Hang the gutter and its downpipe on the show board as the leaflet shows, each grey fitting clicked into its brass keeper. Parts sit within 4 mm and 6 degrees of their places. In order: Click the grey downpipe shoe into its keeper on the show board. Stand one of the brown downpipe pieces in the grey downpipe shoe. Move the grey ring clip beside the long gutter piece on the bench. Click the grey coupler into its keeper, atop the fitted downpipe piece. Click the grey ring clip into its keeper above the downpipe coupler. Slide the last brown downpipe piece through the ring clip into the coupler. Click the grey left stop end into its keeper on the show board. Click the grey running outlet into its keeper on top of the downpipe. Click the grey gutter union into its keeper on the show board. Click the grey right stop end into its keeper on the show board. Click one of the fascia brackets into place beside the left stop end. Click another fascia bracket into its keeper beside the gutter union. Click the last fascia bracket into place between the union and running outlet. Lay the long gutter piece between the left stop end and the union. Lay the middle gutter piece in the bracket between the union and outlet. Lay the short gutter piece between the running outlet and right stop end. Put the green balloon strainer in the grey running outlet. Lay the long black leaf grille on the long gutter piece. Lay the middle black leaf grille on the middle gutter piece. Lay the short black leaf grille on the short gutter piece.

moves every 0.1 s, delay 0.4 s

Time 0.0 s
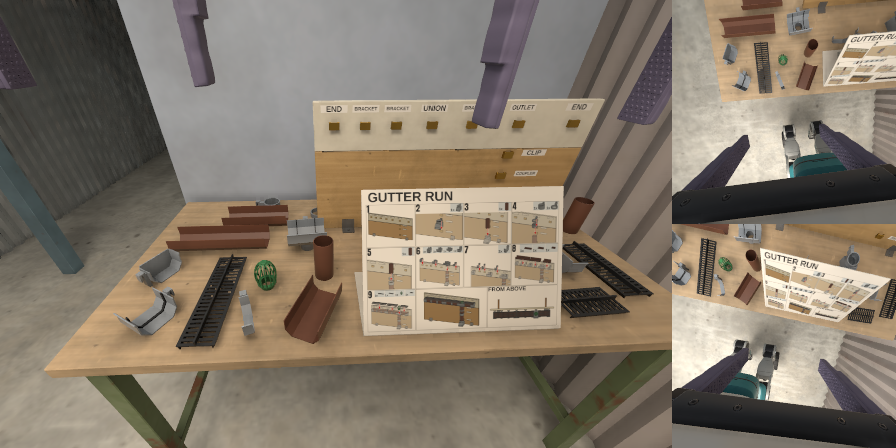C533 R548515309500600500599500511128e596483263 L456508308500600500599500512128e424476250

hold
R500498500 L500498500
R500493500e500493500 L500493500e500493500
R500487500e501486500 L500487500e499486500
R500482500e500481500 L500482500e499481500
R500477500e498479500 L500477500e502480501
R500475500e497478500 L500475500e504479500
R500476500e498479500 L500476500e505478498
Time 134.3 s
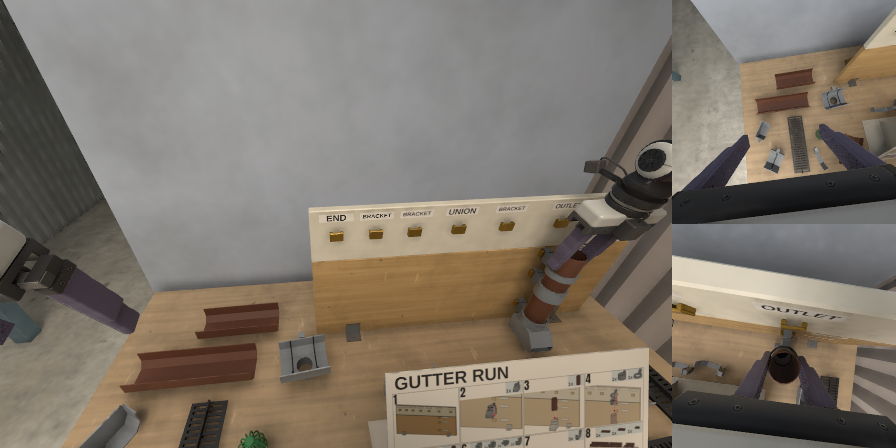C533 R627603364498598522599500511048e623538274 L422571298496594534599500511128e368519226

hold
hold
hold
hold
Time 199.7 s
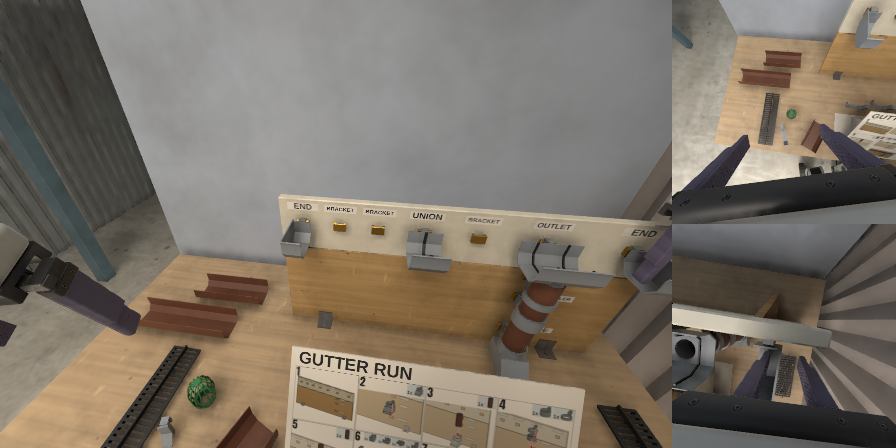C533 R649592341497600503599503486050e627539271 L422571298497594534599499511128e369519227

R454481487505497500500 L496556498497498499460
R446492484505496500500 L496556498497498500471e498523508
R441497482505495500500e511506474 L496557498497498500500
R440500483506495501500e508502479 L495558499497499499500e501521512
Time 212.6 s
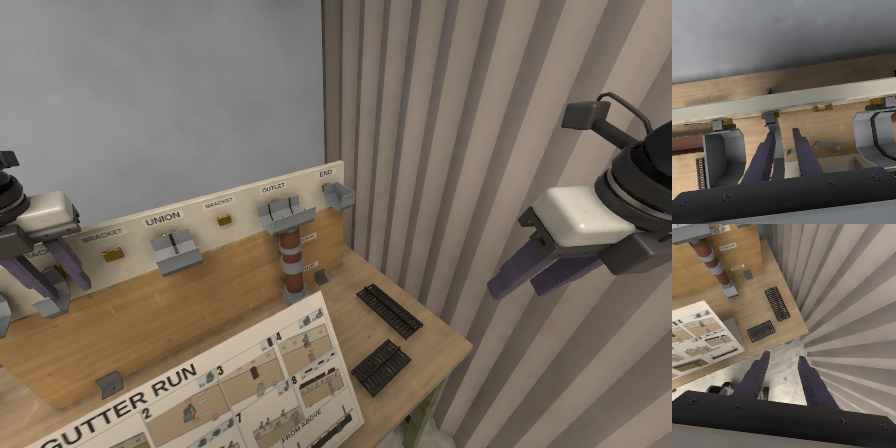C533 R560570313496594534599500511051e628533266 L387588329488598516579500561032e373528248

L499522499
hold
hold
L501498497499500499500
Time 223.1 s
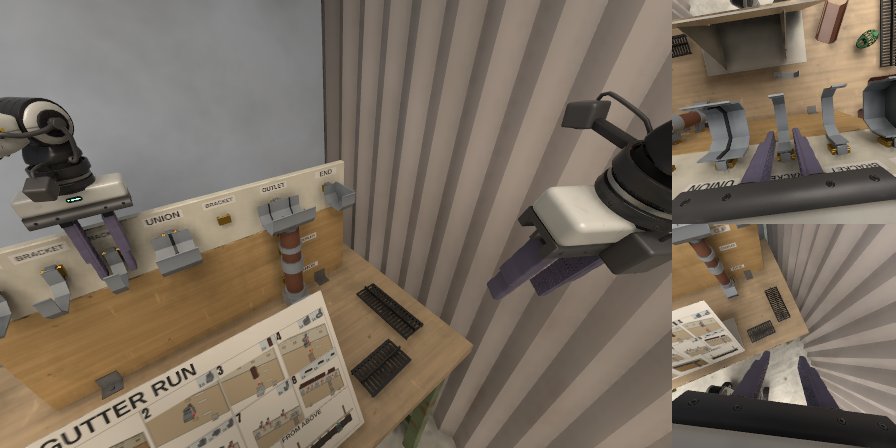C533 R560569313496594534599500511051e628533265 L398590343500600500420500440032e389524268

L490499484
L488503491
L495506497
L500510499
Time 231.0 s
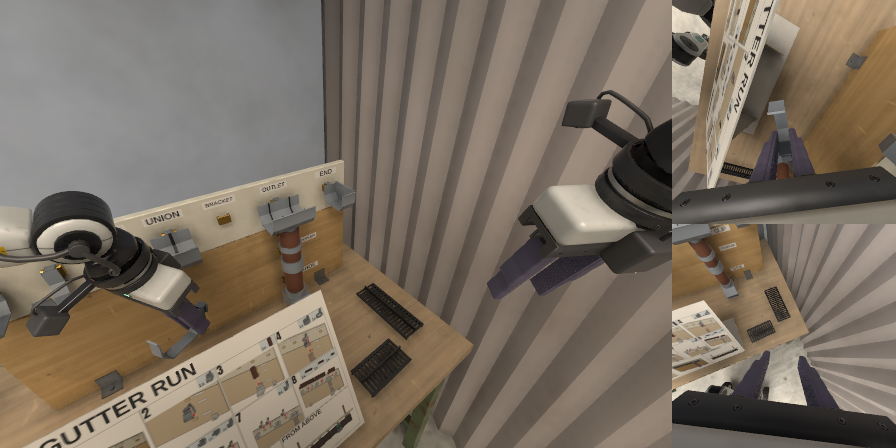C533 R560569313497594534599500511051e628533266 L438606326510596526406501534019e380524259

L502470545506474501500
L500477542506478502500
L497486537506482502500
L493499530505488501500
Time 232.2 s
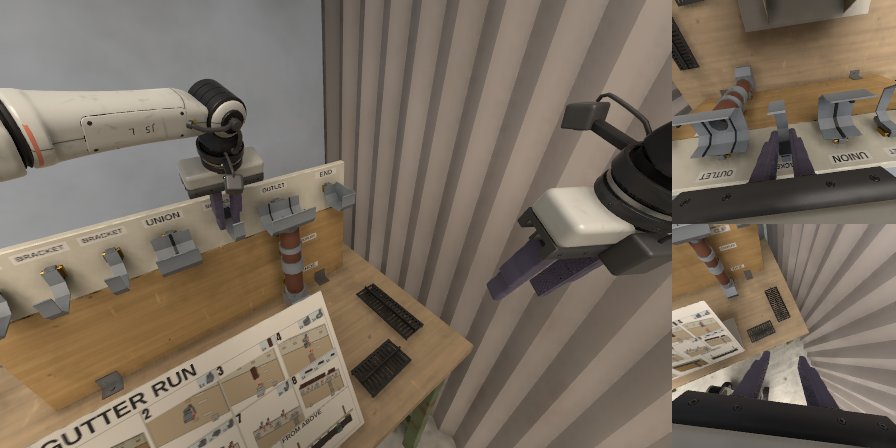C533 R560570313496594534599500511051e628533265 L441581371475591533420500440019e420517284

L496502505
L493504510
L494505509
L496504506
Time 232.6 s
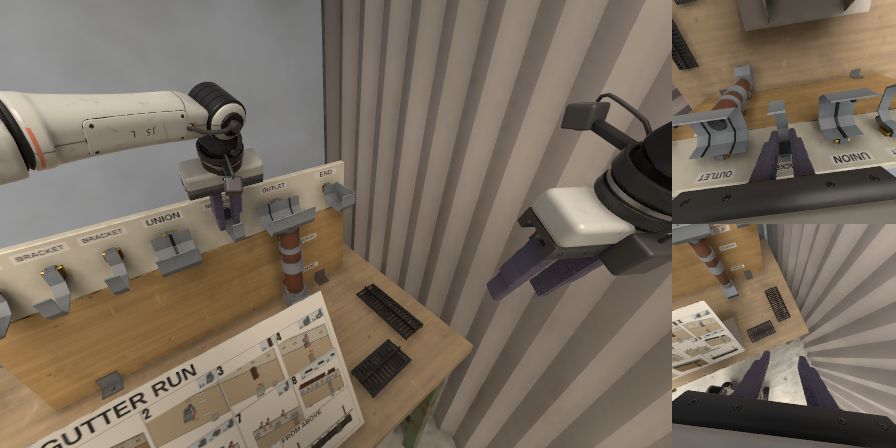C533 R560570313496594534599500511051e628533265 L441582372475591533420500440019e420517285

L498506502
L499508501
L499510501
L499510500
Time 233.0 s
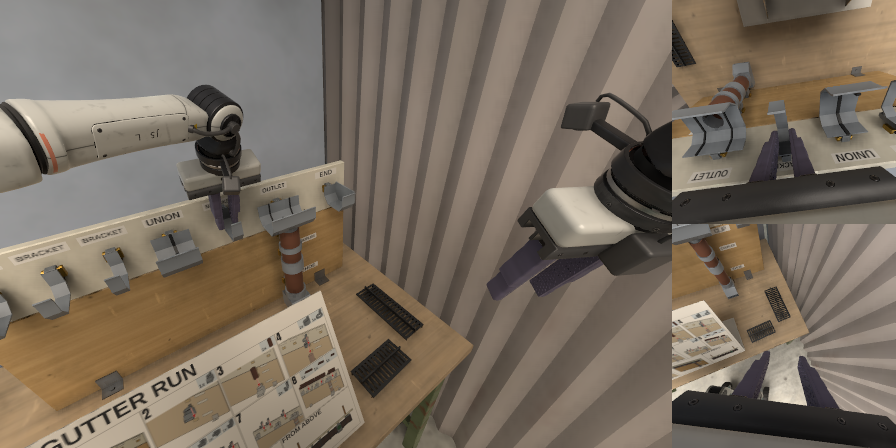C533 R560570313496594534599500511051e628533265 L439583375475591532420500440019e422520286

L499509500
L499507500
L499504500
hold
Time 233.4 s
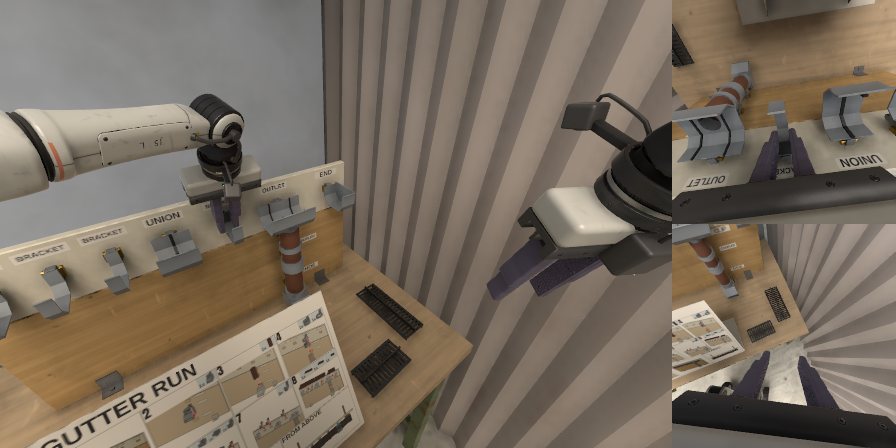C533 R560570313496594534599500511051e628533265 L439586375475591533420500440019e422521286

hold
L500502500500500500513
hold
hold
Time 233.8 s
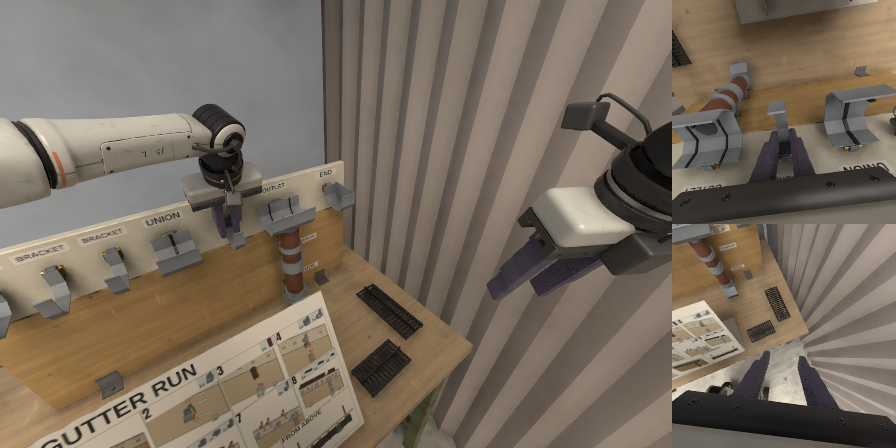C533 R560570313496594534599500511051e628533265 L438589375475591533420500440019e421522286

hold
L503498496
L509494488
L514494490
L518497502
L516502508
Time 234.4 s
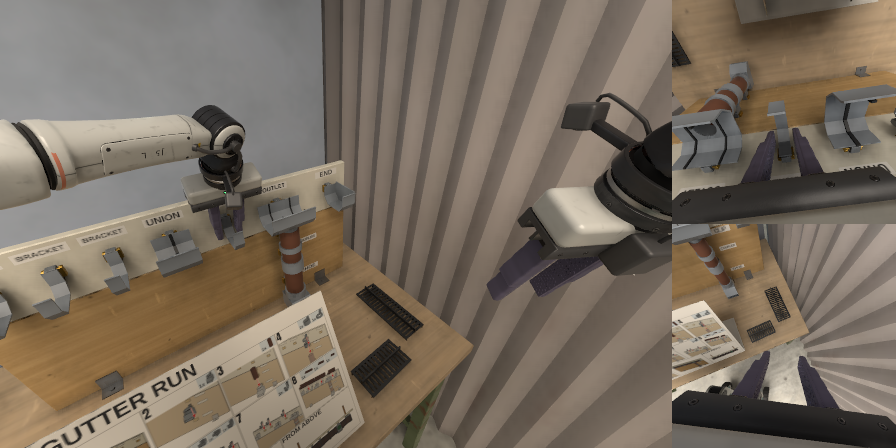C533 R560570313496594534599500511051e628533265 L438590375475591533420500440032e421522286

L508506505
L501508502
L499511500
L499515500
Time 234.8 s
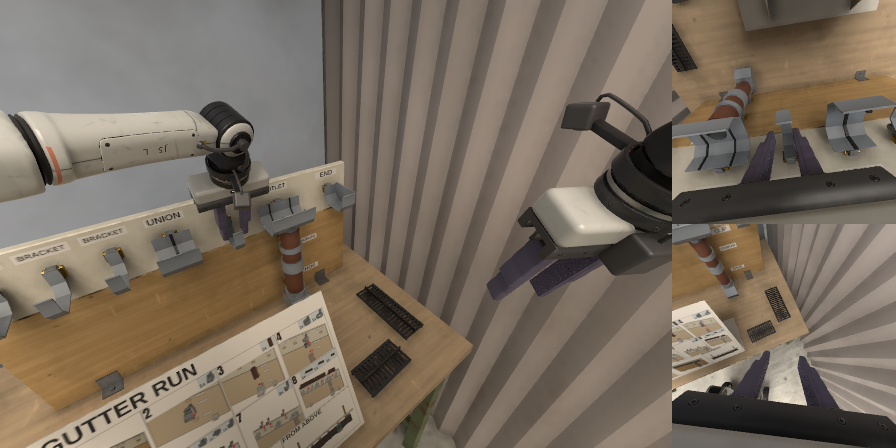C533 R560570314496594534599500511051e628533266 L444588373475591533420500440032e422521286

L499520500
L499522500
L499522500
hold
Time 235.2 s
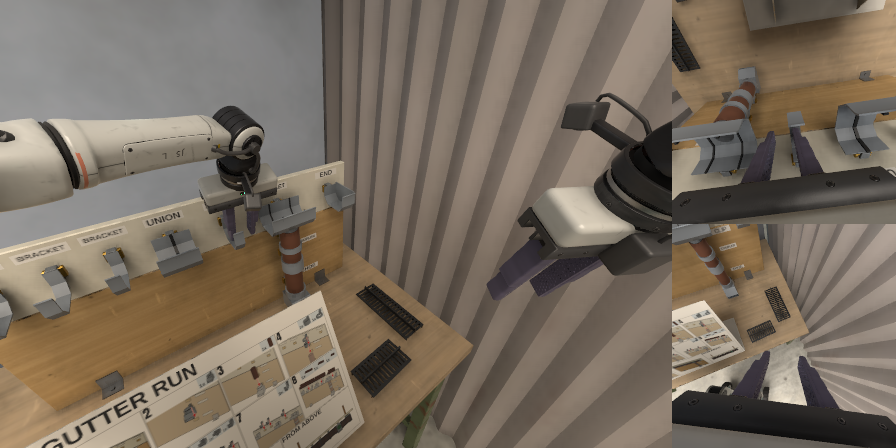C533 R560570314496594534599500511051e628533266 L446590375475591534420500440032e425522288

hold
L503499495499500499500e498492497
L506477489500500500492
L507456481501501500500
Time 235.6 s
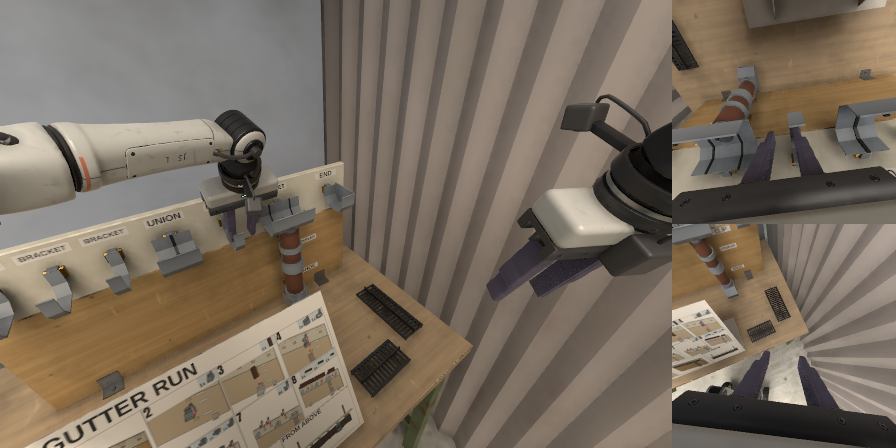C533 R560570314496594535599500511051e628533266 L446590375474590535420500440032e425523289

L505449471499503500500
L497459462497506500500
L486470456495508501500
L476483452493510502500
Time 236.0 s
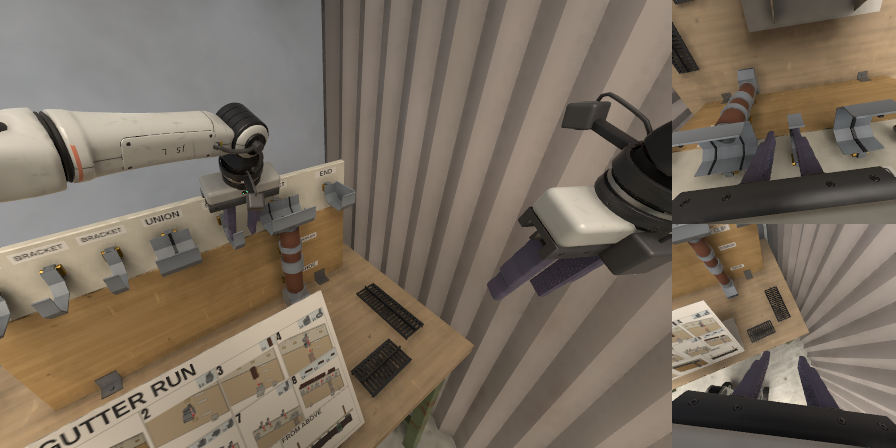C533 R560570313496594534599500511051e628533265 L447588373474591533420499440032e425518286

L469495451493511502500
L465505452493512502500
L463511454492513502500e455504466
L462514455492513502500e458508465
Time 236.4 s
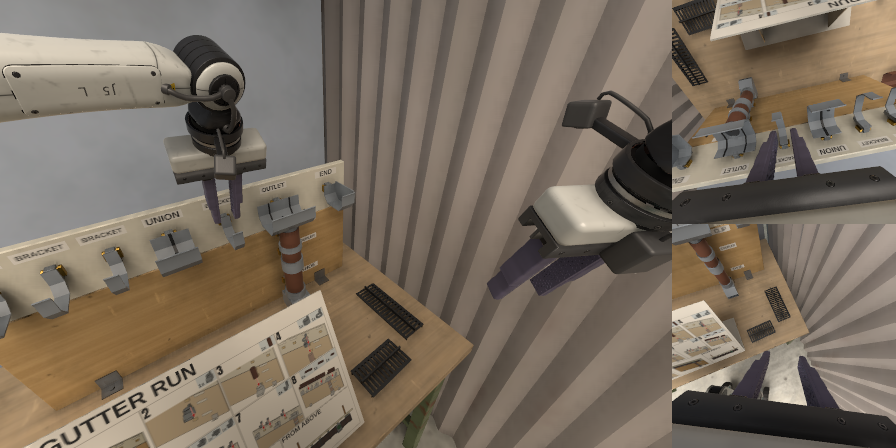C533 R560569313496594534599500511051e628533265 L446568356476591534415497447024e413506277

L462514455493513502500e459513462
L462514455493513501500
L461515455493513501500
L460516456493513501500
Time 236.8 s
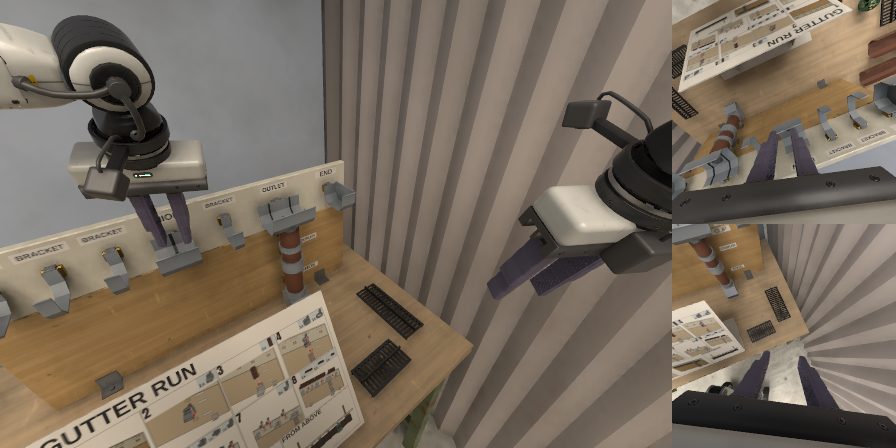C533 R560569313496594534599500511051e628533265 L432568336479593529407490464024e393505263

L460517458493513501500
L459518460493513501500
L458520461494513501500
L457521463494513501500
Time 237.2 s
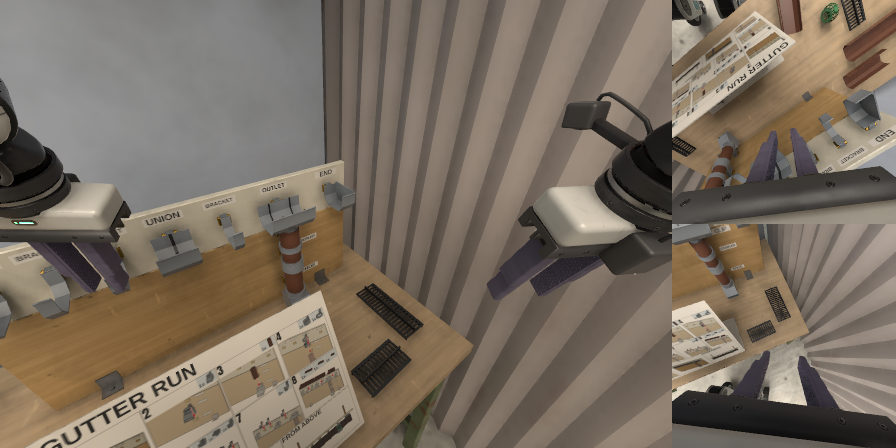C533 R560570313496594534599500511051e628533265 L415574316482595525402486484024e376513244

L457522465494512501500
L457524468494512501500
L456526470495513501500
L455527471495512500500e506535465
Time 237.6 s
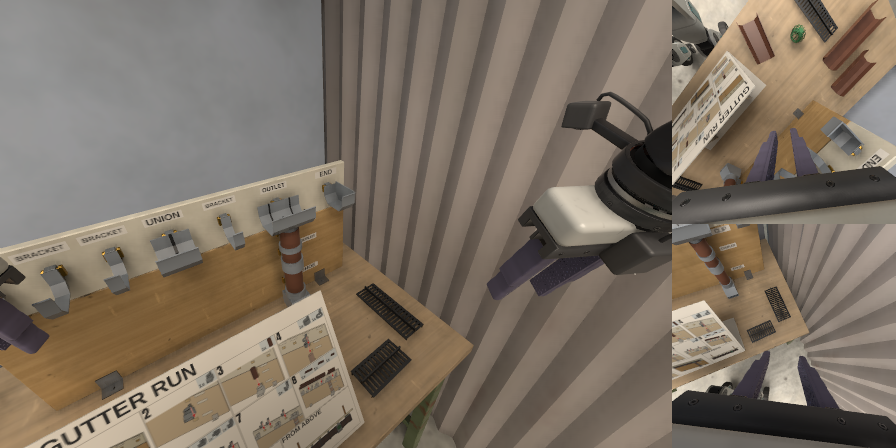C533 R560570313496594534599500511051e628533265 L398582298486597520401485506024e365529223

L454528473495512500500e508531470
L455529476496512500500e509525475
L454529477496512500500
L454529478496512500500
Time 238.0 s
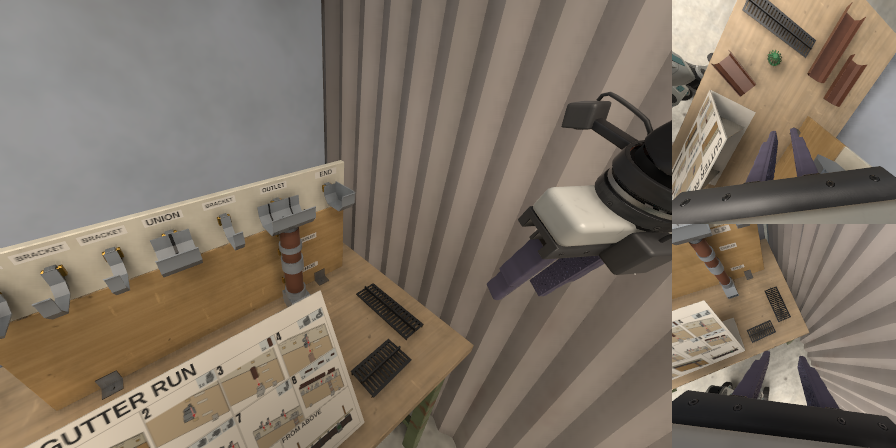C533 R560570313496594534599500511051e628533265 L379592284489598515405485526024e364546204

L454530478496512500500e505507488
L454530478496512500500e503505494
L454529479497512500500e502502496
L454529479497513500500e500499500
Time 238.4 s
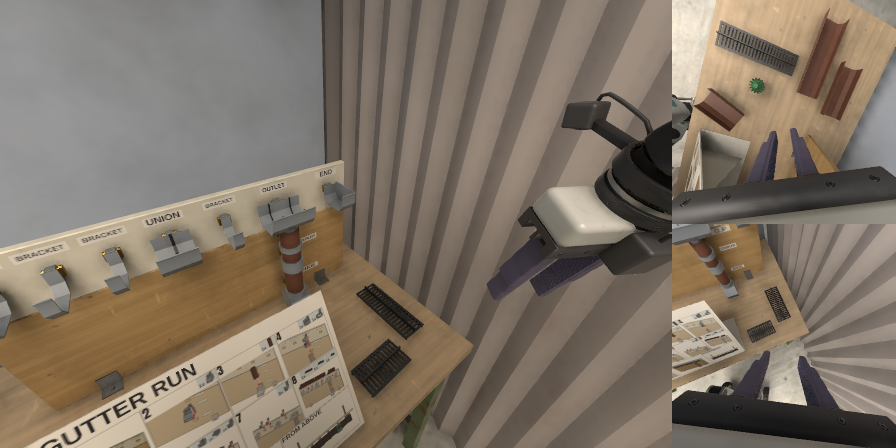C533 R560570313496594534599500511051e628533265 L359605272493599511411489544024e368557193

L454530478497513500500e496495507
L454529479497512500500e494492512
L456529480497512499500e492486518
L462530483498510499500e490477523
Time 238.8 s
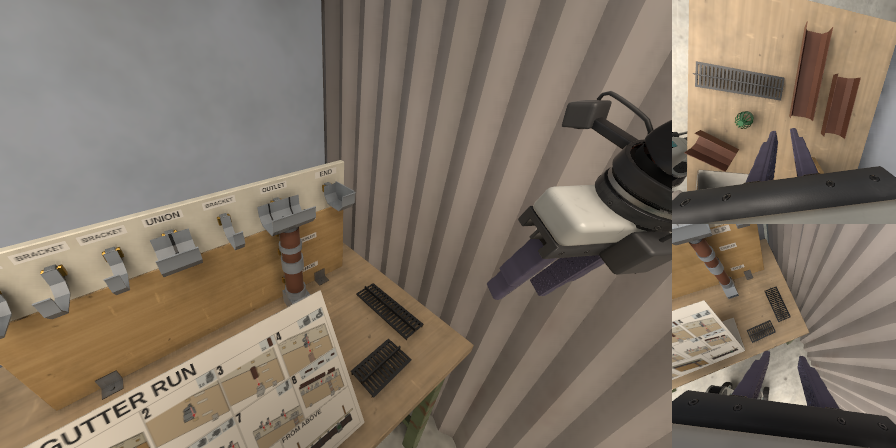C533 R560569313496594534599500511051e628533265 L338618262496600506420493560024e370559189

L469530487498508500500e490474529
L479528493499506501500e492479530
L488525498e496486527
L494519499
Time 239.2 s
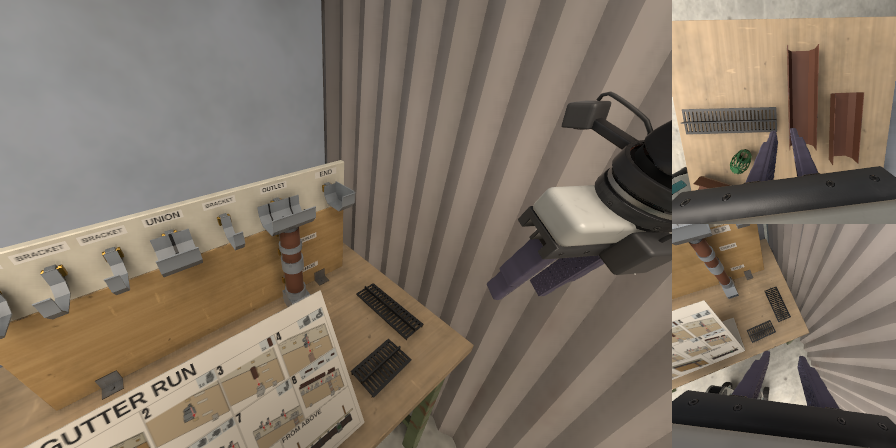C533 R560570313496594534599500511051e628533265 L319632252500600502433499574024e367556194

L497511500
L500506500
hold
hold
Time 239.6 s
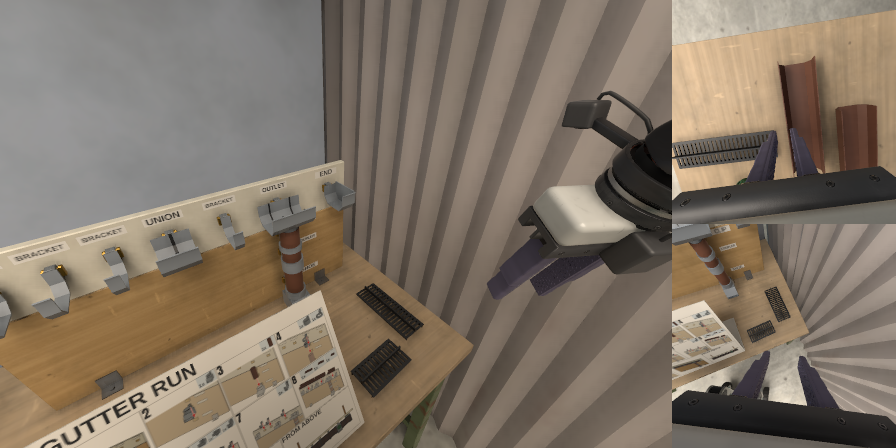C533 R560569313496594534599500511051e628533265 L310643248501600500439501579024e364546206

hold
L499511503500501500500
L499521505e501503527
L499525504e502509525
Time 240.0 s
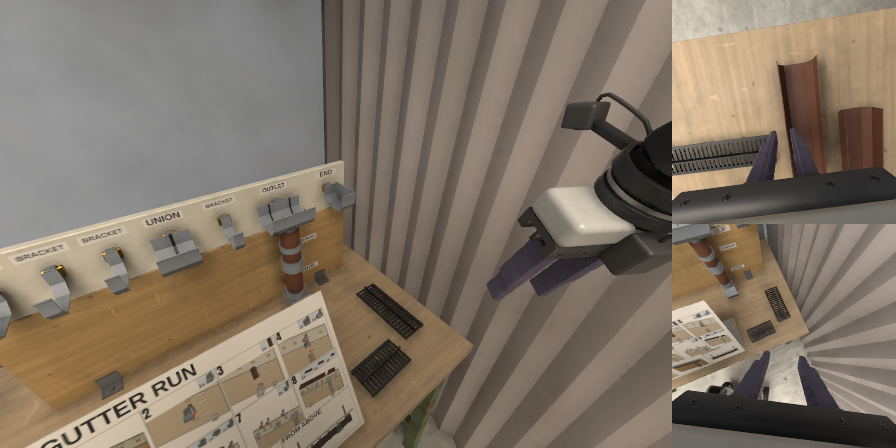C533 R560570313496594534599500511051e628533265 L309648248500600500439500579024e364546210

L499523501e502512518
L500517500e502510512
L500509500500500500476e502506505
L500504500
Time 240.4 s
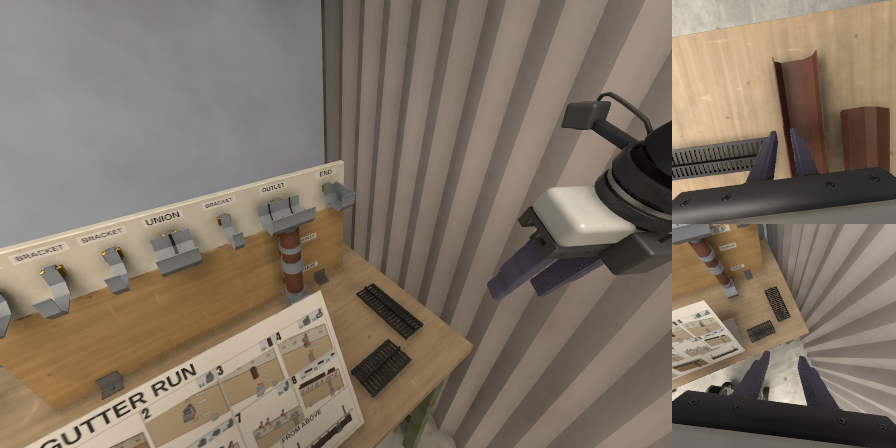C533 R560570313496594534599500511051e628533265 L308653249500600500440500580024e364545215

L500502500
hold
hold
hold
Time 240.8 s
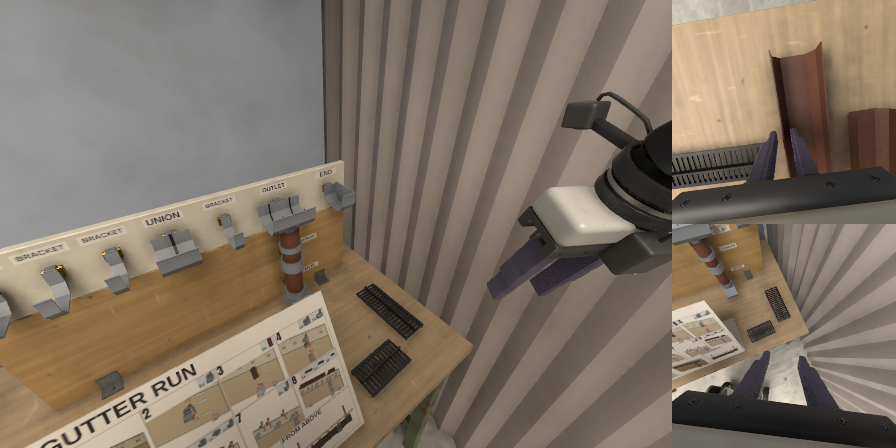C533 R560570313496594534599500511051e628533265 L308660249500600500440500580024e364550221

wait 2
L502487500
L507473500
L520465503
Re500500499 L533463508e503492449
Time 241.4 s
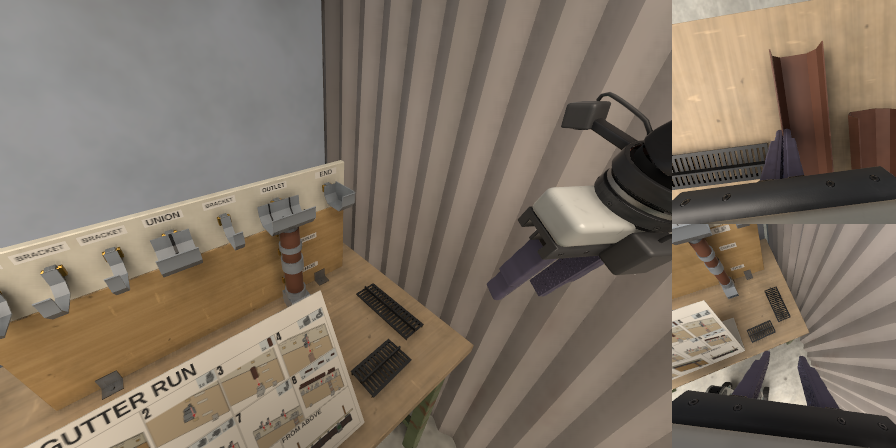C533 R560570313496594534599500511051e628533265 L308660249500600500440500580001e364550222

Re501500499 L539462511e506495456
L543461510
L546461511
L547461511
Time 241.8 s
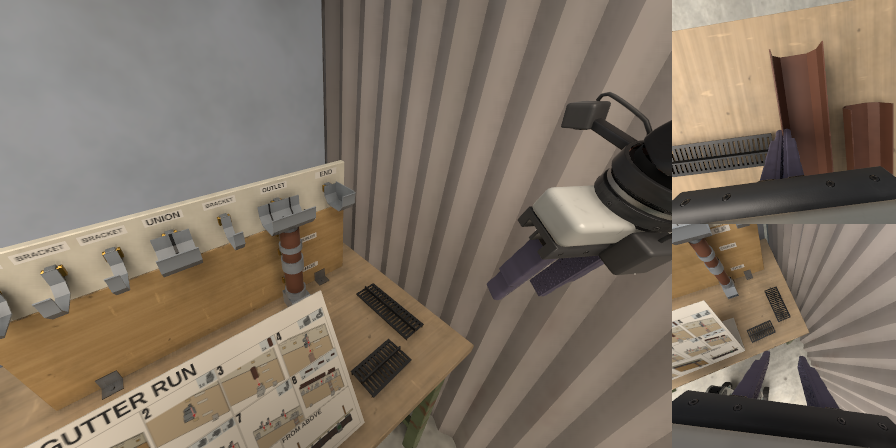C533 R560570313496594534599500511051e628533265 L313651250500600500440500580001e364546209

L547462511
L548462511
L548463512
L548463511
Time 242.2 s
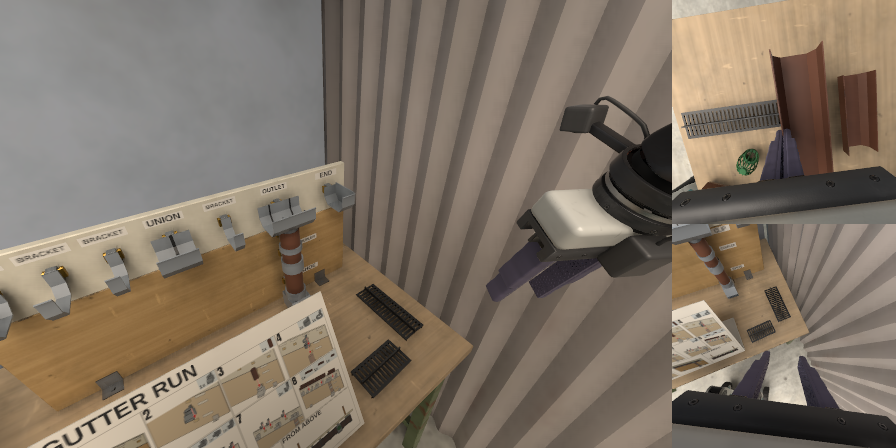C533 R560570313496594534599500511051e628534265 L331634255499600500440499580001e367545192

L548463511e498504506
L549462512
L549462512
L549462512
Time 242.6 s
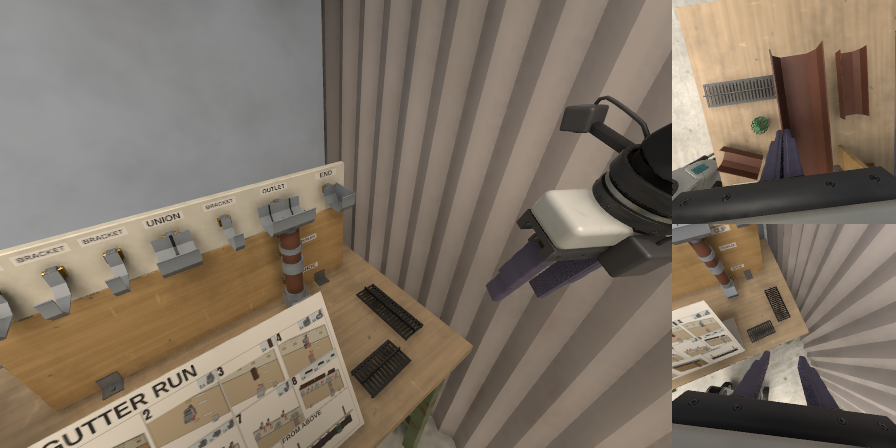C533 R560570313496594534599500511051e628534265 L352617260499600500440499580001e369544186

L549462512
L548462514
L546463519
L543463525
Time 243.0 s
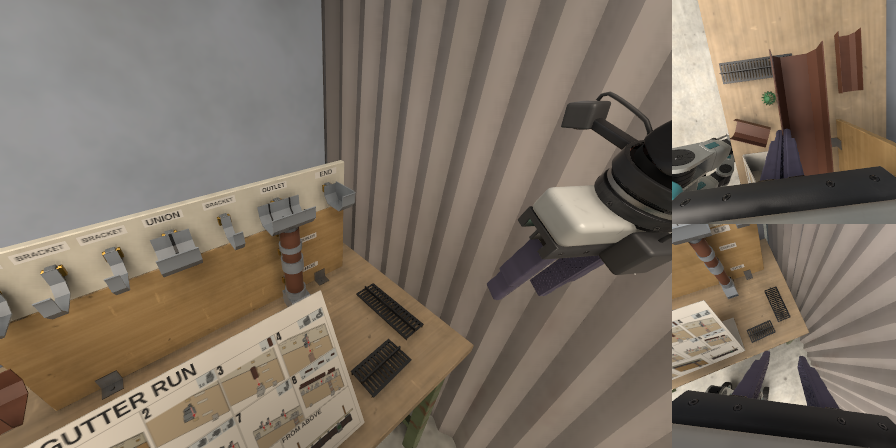C533 R560570313497594534599500511051e628533266 L369602264499600500440499580001e367544190

L537464533
L530465540e507480560
L520470547e512478555
L511474553e516475548
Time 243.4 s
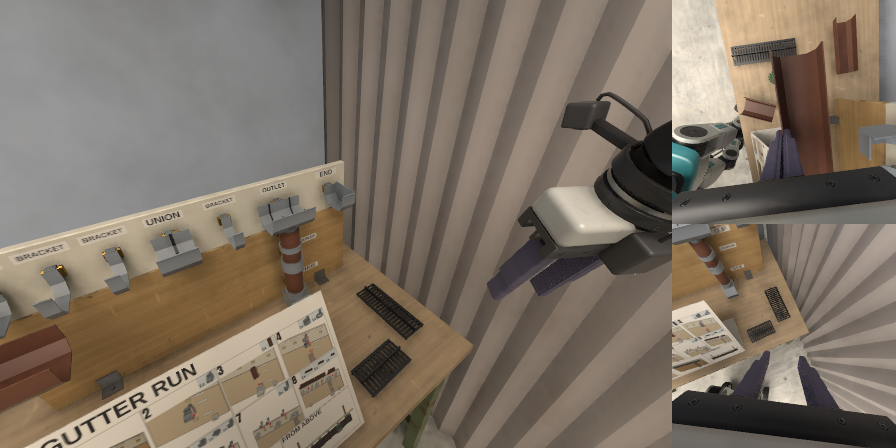C533 R560570313497594534599500511051e628533266 L390585270499600501439499580001e364541207

L502481556e519469539
L495486557e521466531
L490493552e520471525
L488500545e517483521
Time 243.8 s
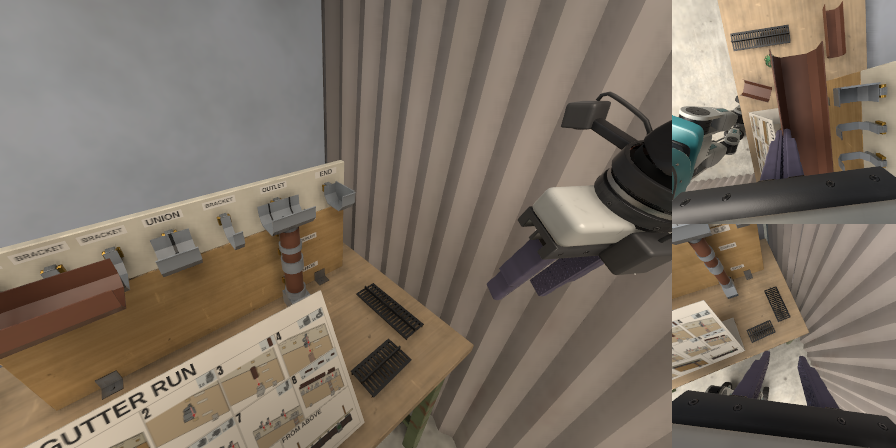C533 R560570313497594534599500511051e628533266 L405568289500600500440500580001e366533233

L490512531
L494521518
L497519508
L499512503
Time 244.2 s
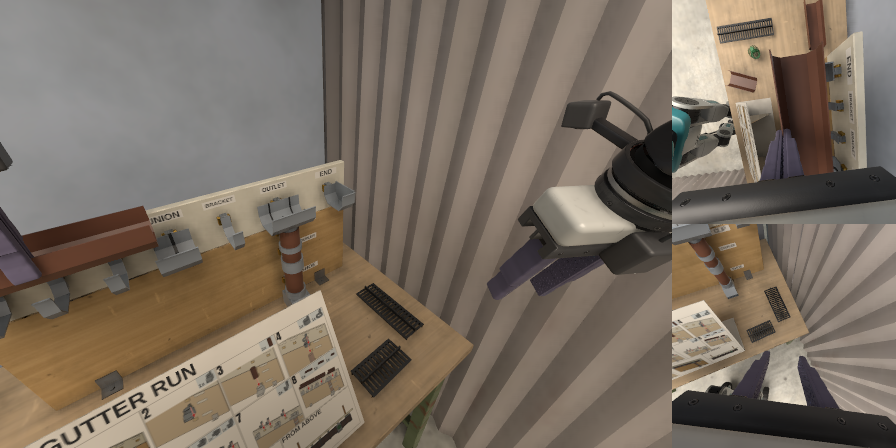C533 R560569313497594534599500511051e628533266 L404561310500600499440501580001e375519248

L500506500
L499502500
hold
L500500500
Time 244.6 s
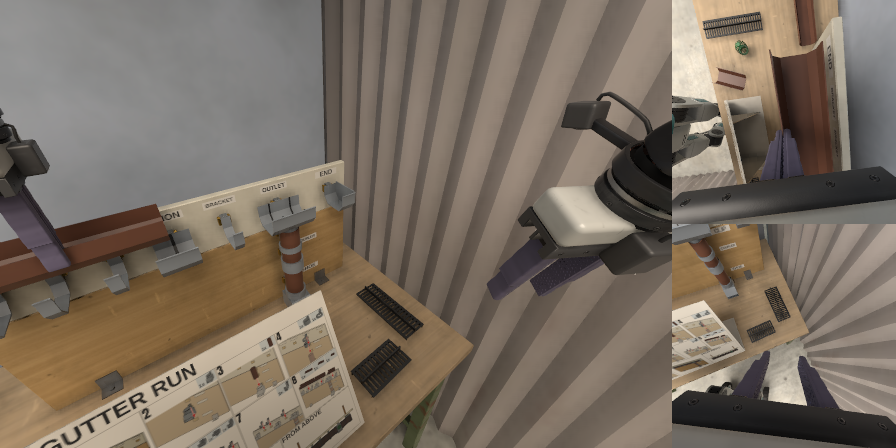C533 R560570313496594534599500511051e628533265 L401568322500600499440501580001e378520253

hold
hold
L500502501497500498500
L499505501494500495500
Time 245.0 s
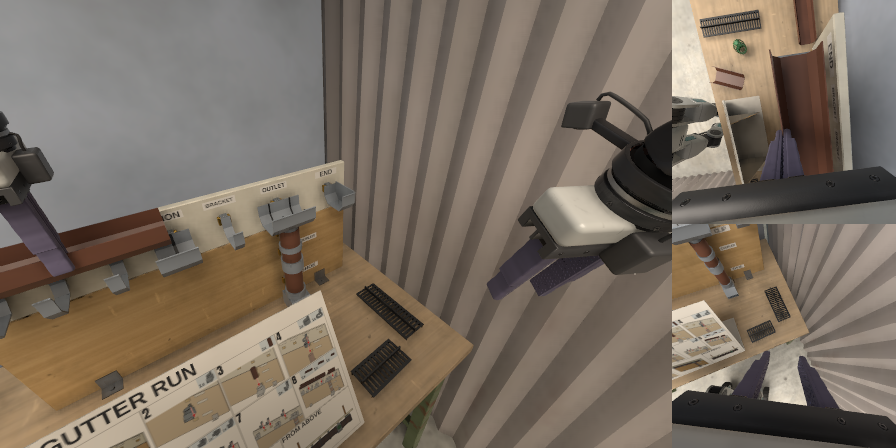C533 R560570313496594534599500511051e628533266 L401570322500600500440500580001e378521253

L499508501494500496500
L499509500497500498500
L498508498
L497507498
L497509499
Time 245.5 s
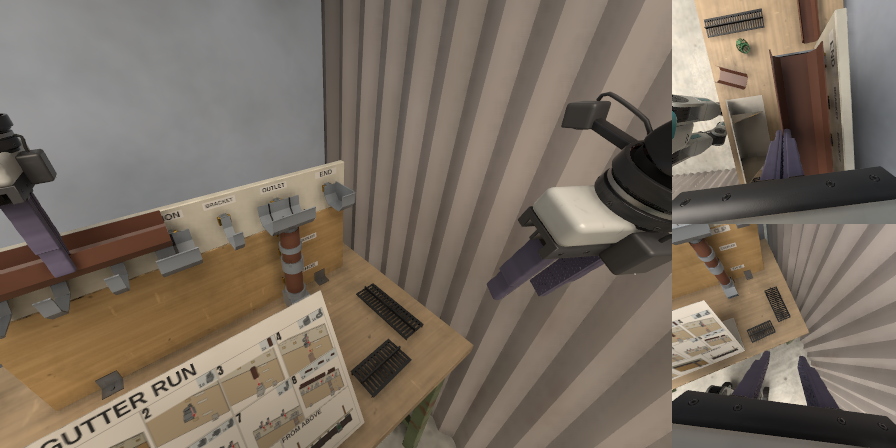C533 R560570313496594534599500511051e628533266 L400571322504600495440506580001e379521255

L498510500
L498509502
L498507503
L499507502502500501500
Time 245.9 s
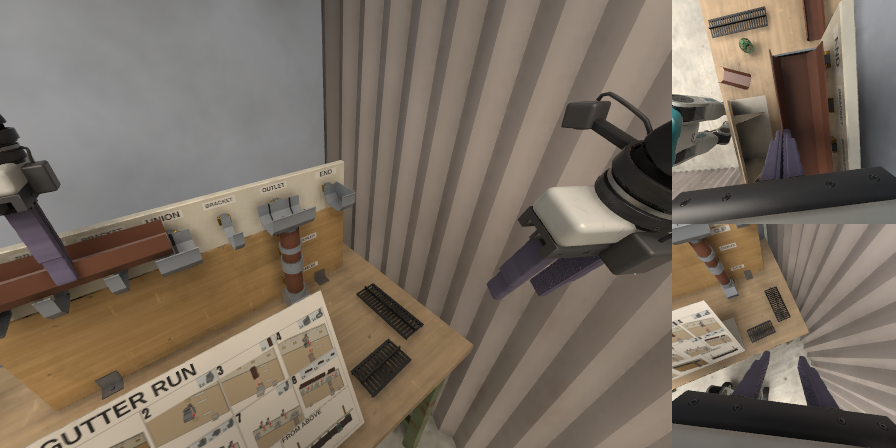C533 R560570313496594534599500511051e628533266 L400574322506600492440510580001e378523256

L499509501504500503500
L499512501505500504500
L500513500506500504500
L500511500505500503500
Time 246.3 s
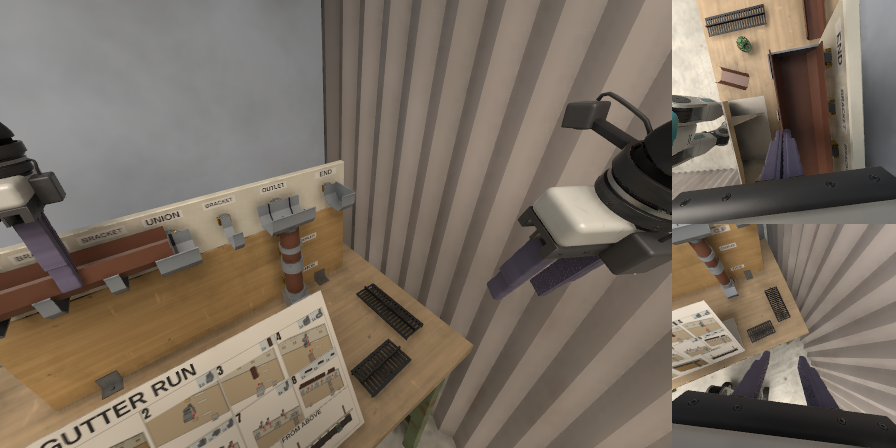C533 R560570313496594534599500511051e628533266 L399578322506600492440510580001e378525256

L500507500
L500503500
hold
hold
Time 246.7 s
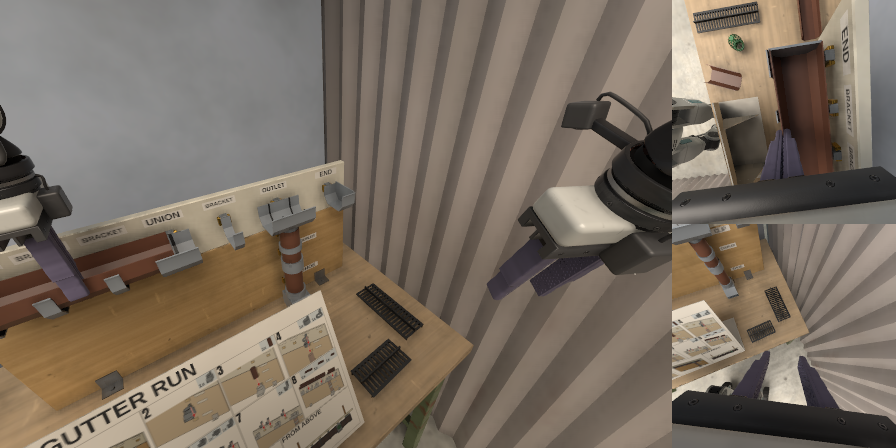C533 R560570313496594534599500511051e628533266 L399583322500600499440501580001e375526252

L500500500500500500519
L501500500
hold
hold
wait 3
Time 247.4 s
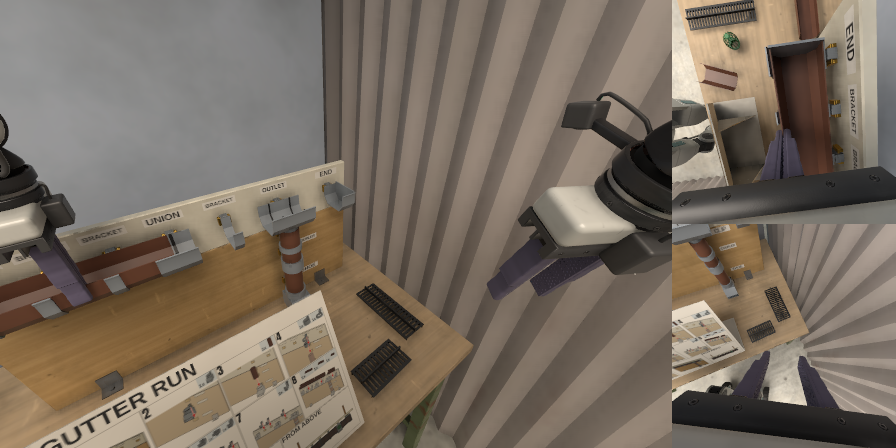C533 R560570313496594534599500511051e628533266 L399585322499600501440499580001e375527251

hold
L500486500
L499470500500500500508
L496457498e505482500
L491453494
